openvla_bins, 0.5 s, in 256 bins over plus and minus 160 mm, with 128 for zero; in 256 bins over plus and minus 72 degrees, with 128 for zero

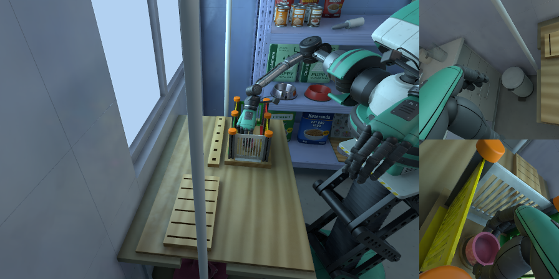R 177 5 1141, 2 81 59, -32 56 -76, 46, tips 15 14 124, 24 75 126, 7 75 125, -10 43 56, -22 42 51. L 320 42 508, 1 81 59, 90 -27 35, 96, tips 15 12 123, 21 -106 124, 4 -106 125, -13 -107 122, -28 -104 102. Base. Camera 754, -1 -81 -59

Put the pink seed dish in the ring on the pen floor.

128 137 132 128 129 127 85 128 128 128 128 128 128 128 128 128 128 128 128 128 128 128 128 128 128 128 128 128 255 128 128 128 128 128 128 128 128 128 128 128 128 128 128 128 128 128 128
